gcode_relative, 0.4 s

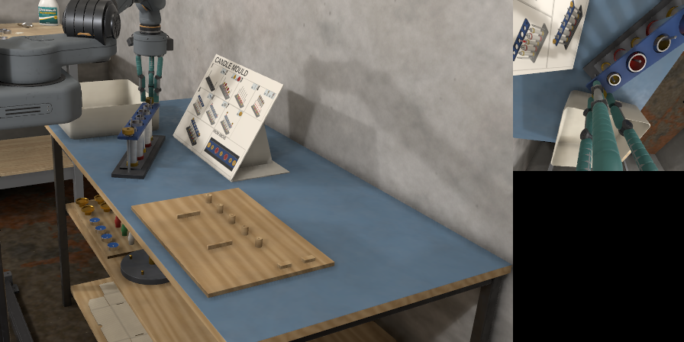R 512 449 144, -1 1 -100, -48 -88 0, 30. Base. Camera -222 -1429 693, 48 80 -37, 86 -50 5

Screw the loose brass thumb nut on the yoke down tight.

G91 G1 X0.5 Y0.4 Z-0.2 A-0.5 B0.4 C-44.7 S20.8
